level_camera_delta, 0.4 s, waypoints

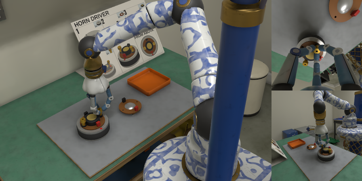R -173 744 923, 0 100 0, 73 0 -69, 13, tips 0 -13 146, 12 7 146, -14 8 147. Base. Camera 834, -3 59 81, 100 5 0

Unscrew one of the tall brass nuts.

R501499500500576500505t500498500i503501500m498501500 B500500500
